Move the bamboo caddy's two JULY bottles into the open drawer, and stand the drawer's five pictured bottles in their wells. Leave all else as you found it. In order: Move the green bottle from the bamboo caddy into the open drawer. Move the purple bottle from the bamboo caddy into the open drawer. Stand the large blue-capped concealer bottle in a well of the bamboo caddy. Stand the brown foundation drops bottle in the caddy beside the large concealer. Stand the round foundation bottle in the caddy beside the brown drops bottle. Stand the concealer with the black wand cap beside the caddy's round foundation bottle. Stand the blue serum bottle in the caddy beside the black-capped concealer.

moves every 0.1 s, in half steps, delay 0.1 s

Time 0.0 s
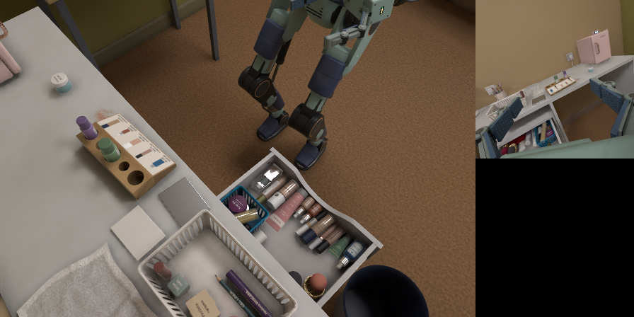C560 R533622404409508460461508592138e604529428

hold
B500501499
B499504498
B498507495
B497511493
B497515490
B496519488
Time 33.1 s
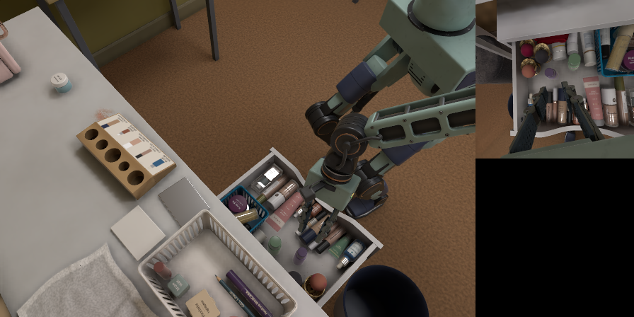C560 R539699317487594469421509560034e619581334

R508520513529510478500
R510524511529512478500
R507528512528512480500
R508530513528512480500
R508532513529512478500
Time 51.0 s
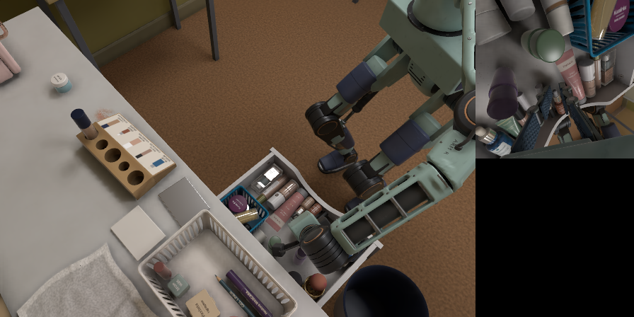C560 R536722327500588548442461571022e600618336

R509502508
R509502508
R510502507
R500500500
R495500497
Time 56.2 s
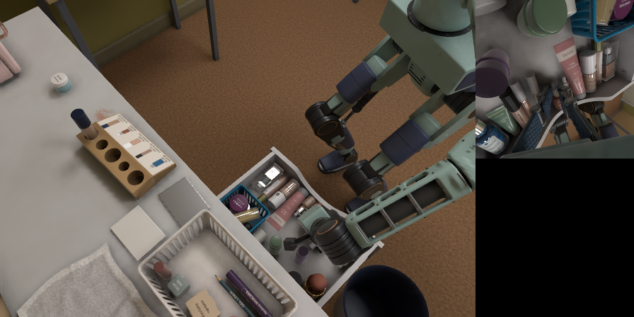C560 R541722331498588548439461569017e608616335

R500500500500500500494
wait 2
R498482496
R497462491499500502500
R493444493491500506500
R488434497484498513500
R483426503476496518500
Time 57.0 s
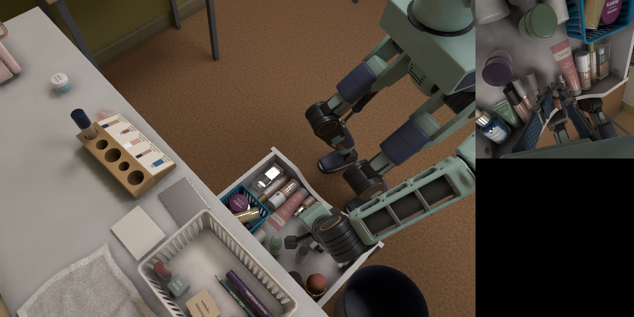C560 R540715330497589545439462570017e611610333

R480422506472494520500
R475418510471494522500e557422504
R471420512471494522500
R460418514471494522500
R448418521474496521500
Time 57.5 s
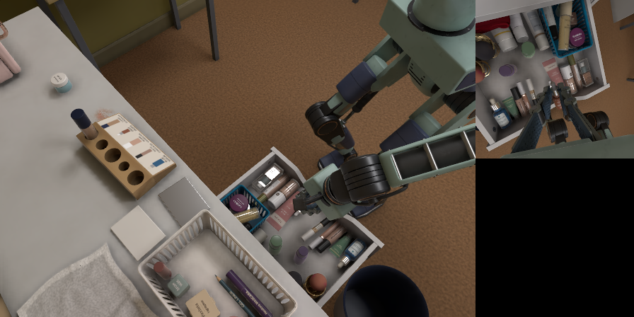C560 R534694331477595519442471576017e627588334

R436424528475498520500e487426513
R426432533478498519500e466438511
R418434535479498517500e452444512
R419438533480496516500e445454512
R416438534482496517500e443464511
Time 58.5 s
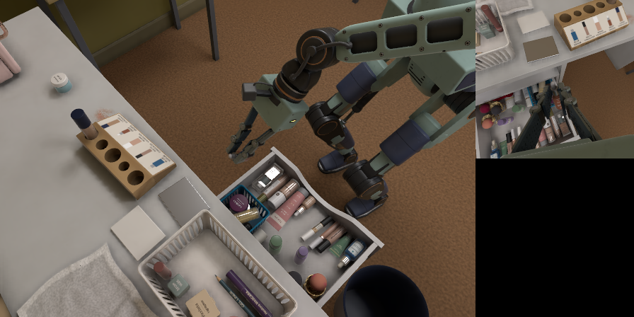C560 R493657348448583479445486582017e605560340

R408452531482498517500
R405460529480498516500
R400470528483498515500
R397480526483498515500e411530523
R396488523483498515500e410538527
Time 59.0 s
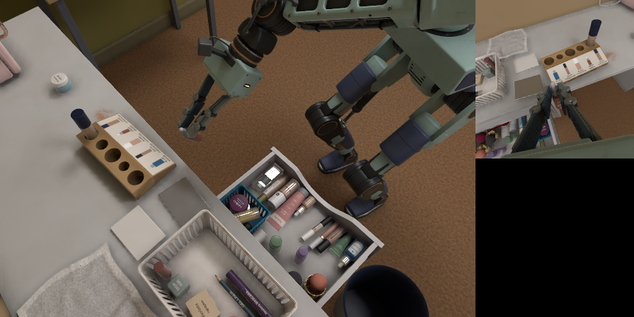C560 R467645356438569464444493583017e583562345

R396494520484500513500e412540533
R393498521484500513500
R397502519487498513500
R400504514487498513500
R410504506489500510500
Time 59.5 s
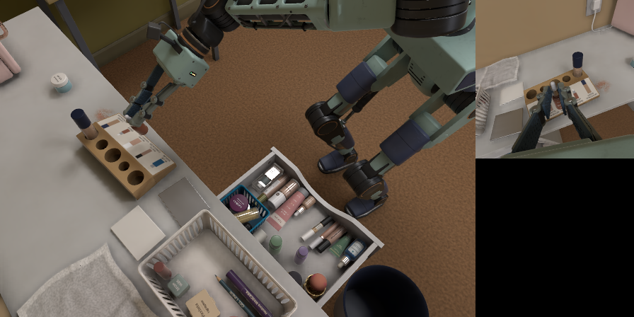C560 R438643362431555454443498582017e558572355

R426510490493500507500
R441516473
R458516470
R474510478
R489508488
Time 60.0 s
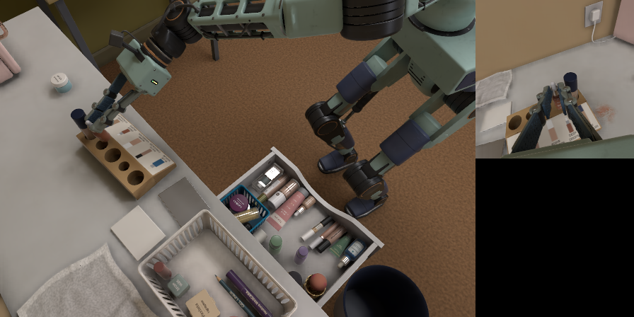C560 R418646360428549450443500582017e546581364

R497504493
hold
hold
R500500500
hold
R501504498498500499500
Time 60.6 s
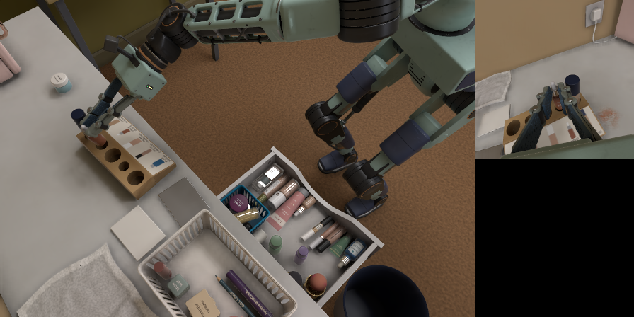C560 R417647358428549451443500582017e545582365

R501508498
R498510499
R497508498499500502500
R497506498497500505500
R500504500495500508500
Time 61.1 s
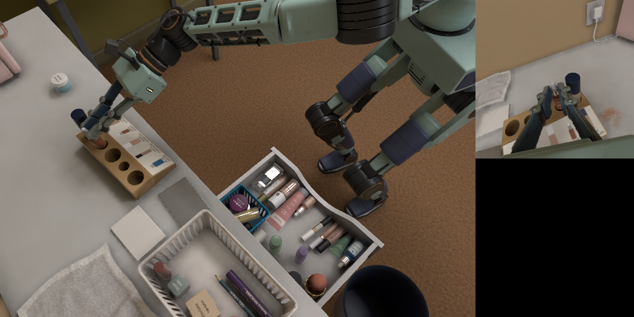C560 R416648357428548450443500582017e545583365

R503506502493500510500
R505506503492500512500
R507506504492500512500
R507508504493500510500
R505508503495500508500
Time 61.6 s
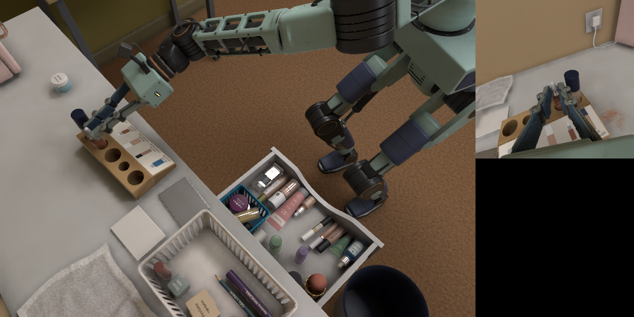C560 R418650358424537447443500582017e545587364

R505508503495500508500
R505508503496500507500
R503510502
R502512501499500502500
R500512500
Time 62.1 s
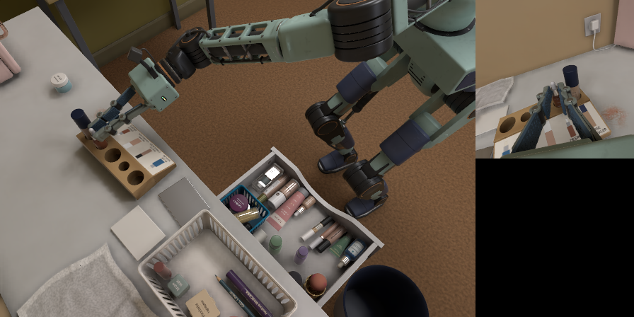C560 R419653359422531446443500582017e545591364

R500510500
R500510500
R500510500
R500512500
R500512500
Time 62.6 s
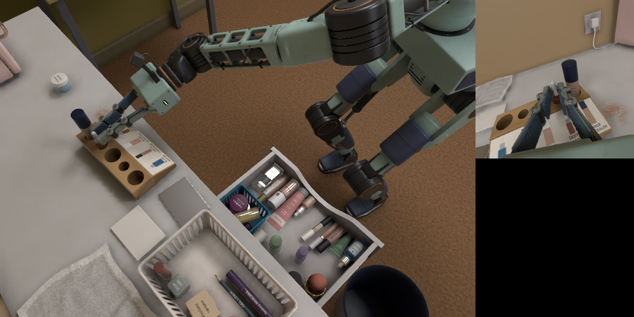C560 R419656359422531446443500582017e544593364

R500510500
hold
R500502500
hold
hold
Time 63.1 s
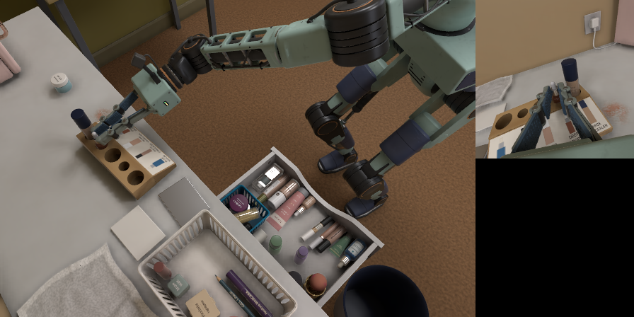C560 R419656359422530446443500582017e544594364

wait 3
R500502500501500498512
hold
hold
R498498499
R507496504
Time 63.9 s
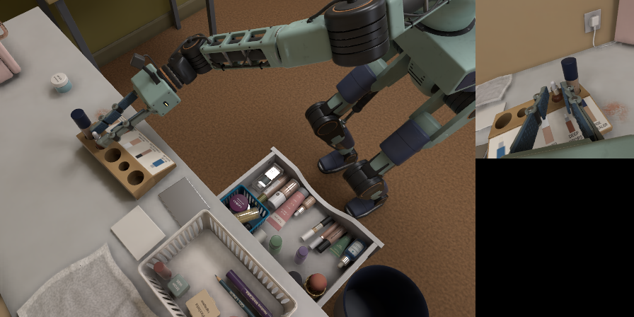C560 R419657359422531446443500582029e544593364

R521492516
R541490525
R559488531501498496500
R576490530504496491500
R591496526508494484500
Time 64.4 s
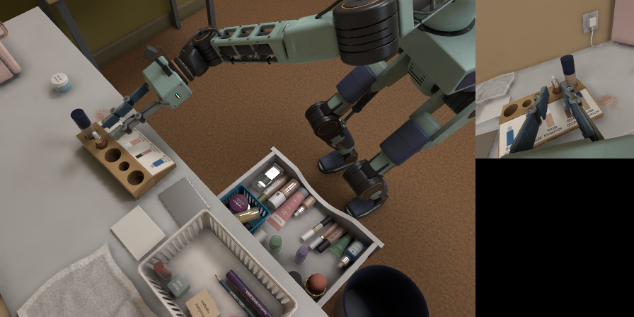C560 R427655364422532446443501582029e547589361

R601502518511492476500
R603506515513490473500
R602514509514490471500
R603522500515490469500
R602532490515490469500e546478470
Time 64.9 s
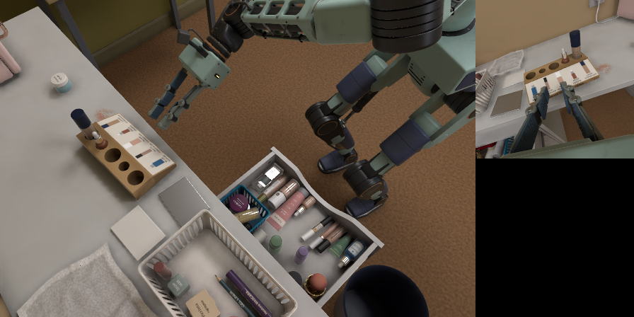C560 R454655369435552446438504579029e557578354

R596542481516490468500e546488470
R593550475519490467500e545494472
R590552473518490469500e542496475
R591554471518490469500e541500477
R588554471518490469500e538506479
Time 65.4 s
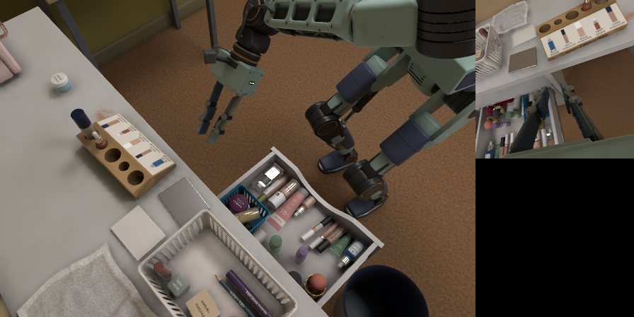C560 R480666364458576451434510574029e569574347

R586552470518490469500e538508479
R586552470519490467500e536510481
R582552473519490467500e530514484
R572552478518490469500e521522485
R560554482518492469500e509530489
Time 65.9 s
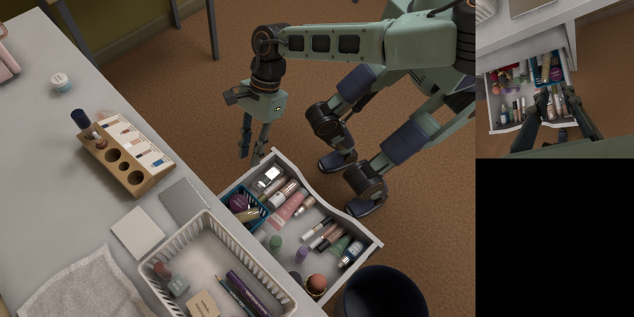C560 R504681357487592464431518570029e580576341

R546554485518492469500e493538496
R533554490518492469500e480542501
R528554494520492470500e476550504
R523554494520492470500
R520554494520492470500
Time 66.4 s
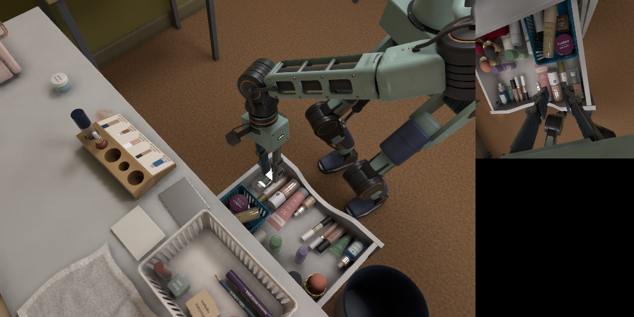C560 R516696353516597481432525569029e578587340

R519554493519494472500
R519558493516494475500
R514552493510494480500
R510540492506496487500
R506524494
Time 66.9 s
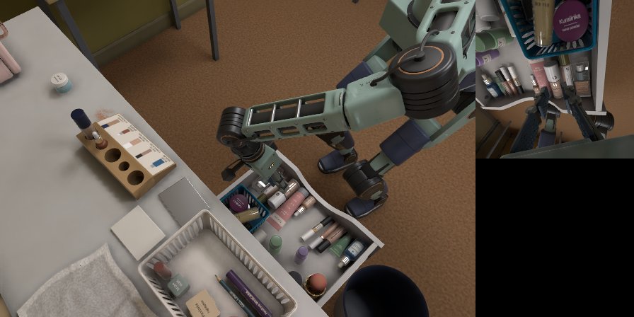C560 R521712351542591499435531569029e567605345

hold
R501500498
R499500497500500500500
hold
hold
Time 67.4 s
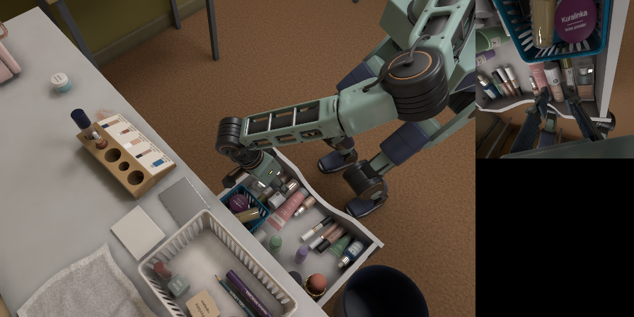C560 R522714351543590500435531569029e567606346

R500500500500502500509
R501506498499504502500
R504510498
R504510498
R502510497
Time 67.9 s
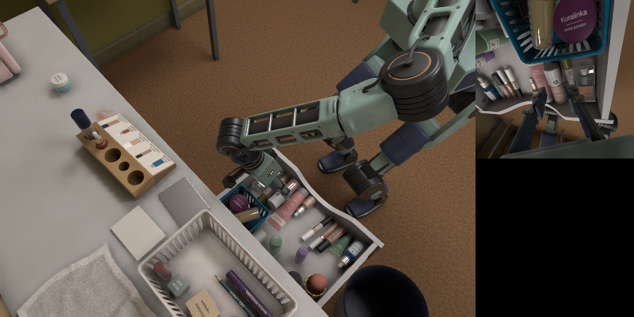C560 R522715351543590499436531570038e567606345

R503508495
R506506494e507510497
R506508494
R505510496
R505512496
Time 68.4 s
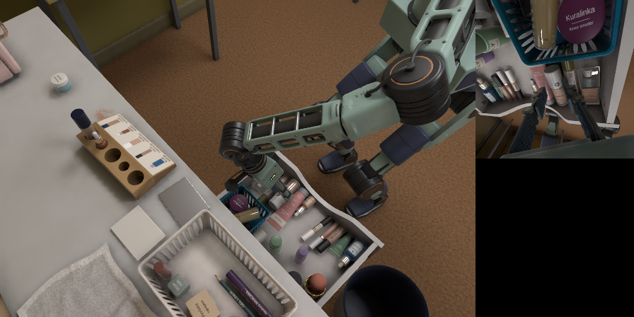C560 R523717349542591499436531570038e569608345

R505512496
R503512495
R502512497
R501510498
R503508499
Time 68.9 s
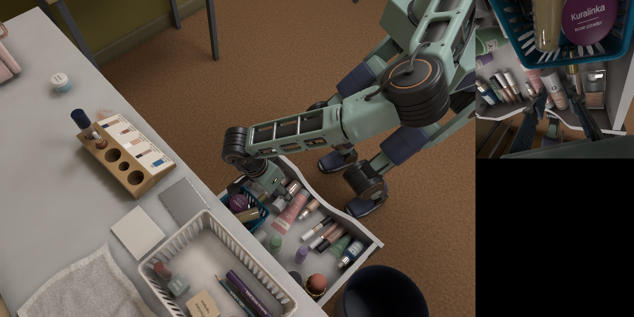C560 R524719348543591499436531570038e569609345

hold
R499500502
R499500502
hold
hold
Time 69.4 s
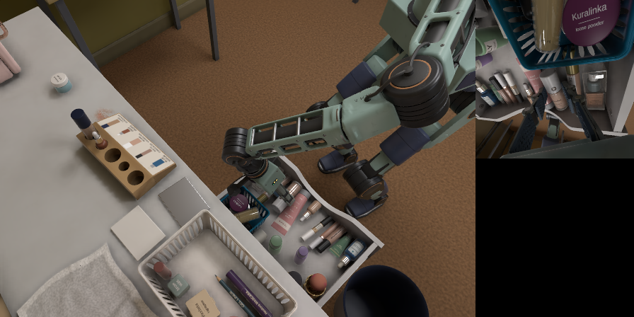C560 R524720348542591499436531570038e569609345

hold
hold
R500502500500500500488
hold
hold
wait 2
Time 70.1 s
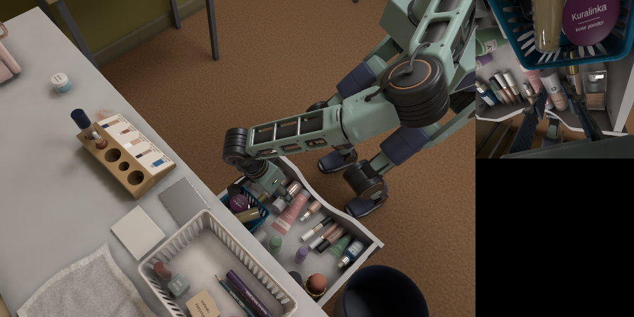C560 R525720348542591499436531570038e569609345

hold
hold
hold
R502500501500500500490
hold
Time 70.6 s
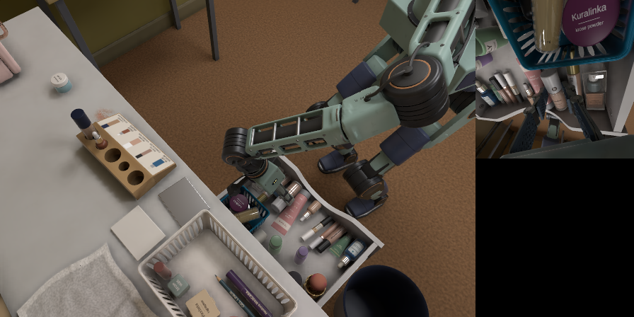C560 R524720348543591499436531570034e569609345

hold
R500500500
hold
hold
hold
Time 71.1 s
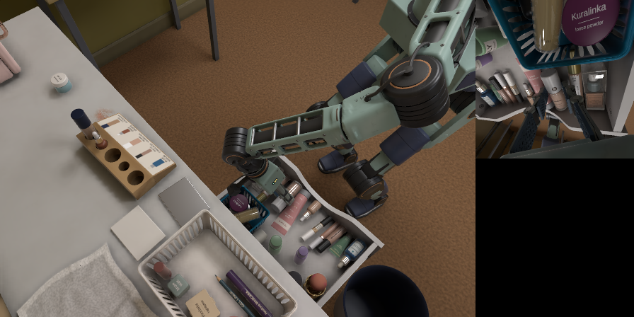C560 R525720348542591499436531570034e569609345

hold
hold
hold
R497484501
R493466500
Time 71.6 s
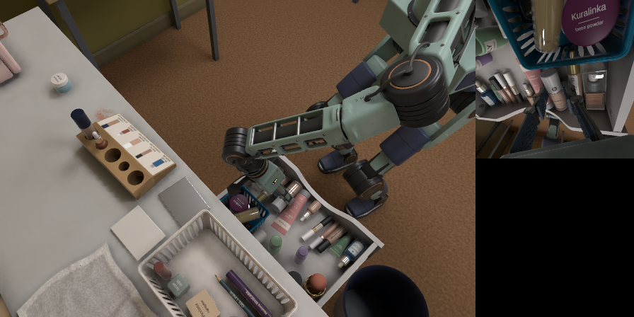C560 R524720348542591499436531570034e569609345

R486448500496502507500
R483436501491504513500
R482422502487506520500
R478412505485506526500e542420480
R474408507483506530500e547422483
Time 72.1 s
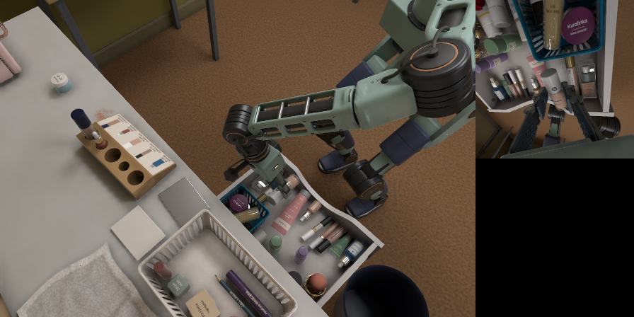C560 R521705348533594492435529570034e573596342

R471410507483506530500e540430490
R459412511483508530500
R448416514483508530500
R436424518484506528500
R428428520484506528500e487462516
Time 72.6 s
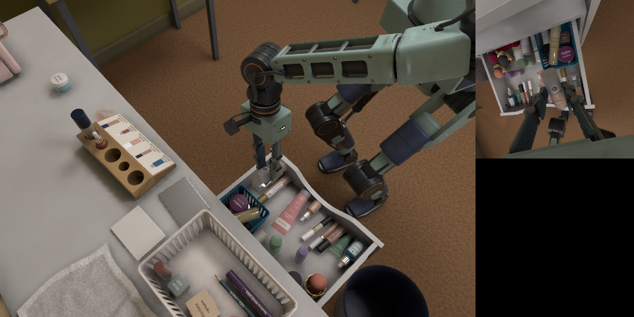C560 R511681351504597474433522571034e582576340

R424432522485506526500e482470517
R423434523485506526500e478470519
R421432525484508528500e478470519
R423434523484508528500e478476519
R422432521486506529500
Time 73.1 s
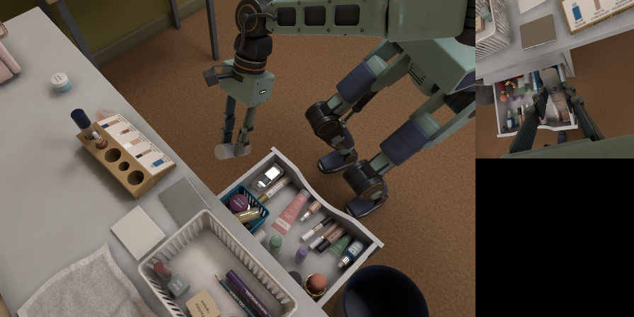C560 R490662357478589461432515572034e577567345

R420436520486506529500
R414442515484508528500
R407452511484508528500e462504521
R402466503486506529500e460518517
R401478495486506529500e459528516
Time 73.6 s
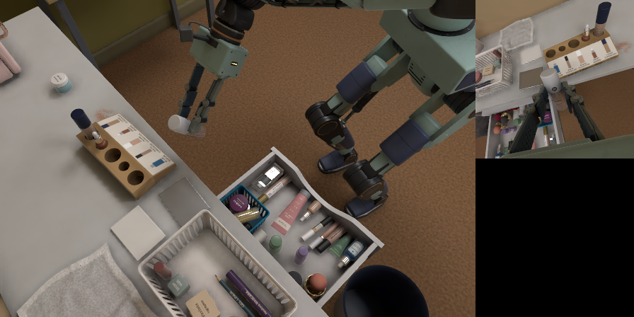C560 R466646362453574451434508575034e568563351

R397488490486508529500e457538515
R399496487485508526500e457544515
R409502481487506523500
R419506478491504518500
R435512472495504511500
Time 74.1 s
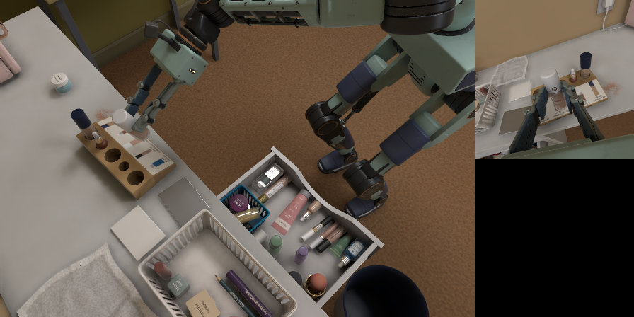C560 R439642359435554446437502578034e556573356

R448516466
R463514469499500502500
R476512477
R489506488
hold
